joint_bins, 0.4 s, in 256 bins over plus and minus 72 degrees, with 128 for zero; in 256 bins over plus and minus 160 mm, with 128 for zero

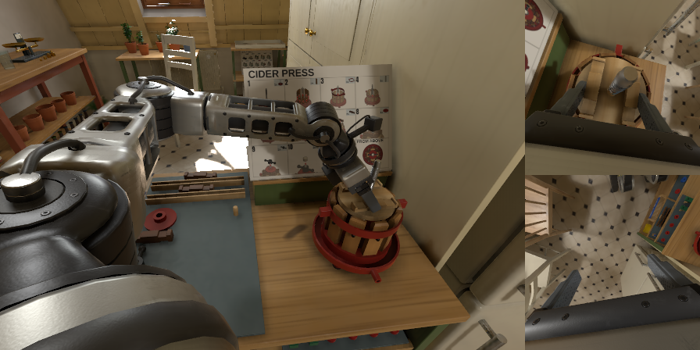R joints -16 133 37 102 -46 94 -146, 369 -283 429, 0 0 -100, 0 100 0, 110. L joints 79 66 -87 104 -103 49 11, 530 259 178, 51 -30 -81, -51 -86 0, 83. Torso joints 429. Base. Head 52 37. Camera 94 68 537, 50 63 -60, 78 -62 0

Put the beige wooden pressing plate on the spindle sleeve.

128 128 128 128 128 128 128 255 127 128 128 128 127 127 128 226 128 128 128 128 128 128
